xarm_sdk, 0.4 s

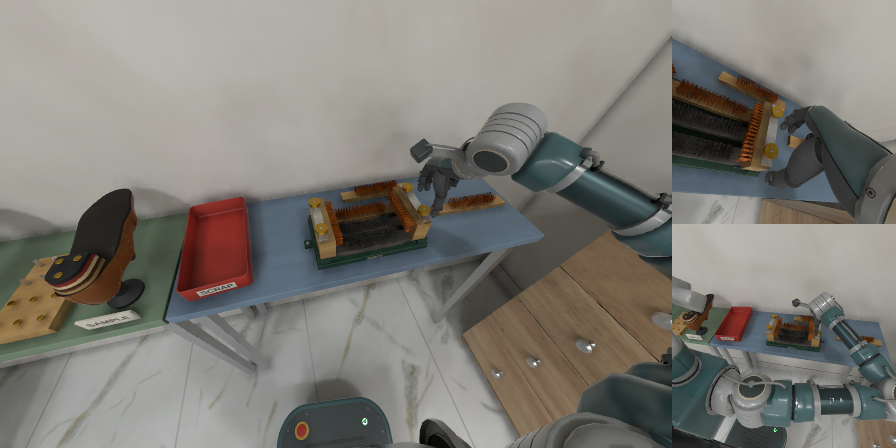R 494 -268 951, -1 0 -100, 99 -13 0, 73, tips 15 2 124, 24 88 125, 6 92 125, -10 40 66, -22 39 60. Base. Camera 131 -13 1299, 66 -7 -75, -11 -99 0
arm.set_servo_cartesian([494.3, -268.3, 951.0, -179.7, 0.1, 82.7])
arm.set_gripper_position(643)
arm.move_thumb(15.3, 2.4, 124.4)
arm.move_index(23.9, 88.2, 125.3)
arm.move_middle(6.0, 91.9, 125.3)
arm.move_ring(-9.7, 39.7, 66.4)
arm.move_little(-21.6, 38.7, 60.0)
base.move(0.0, 0.0, 0.0)

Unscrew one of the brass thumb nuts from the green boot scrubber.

arm.set_servo_cartesian([493.9, -268.1, 948.0, -179.9, 0.1, 82.8])
arm.set_gripper_position(354)
arm.move_thumb(15.2, 20.7, 124.4)
arm.move_index(23.9, 74.4, 125.4)
arm.move_middle(6.0, 74.6, 125.4)
arm.move_ring(-9.7, 39.7, 66.9)
arm.move_little(-20.5, 38.6, 59.7)
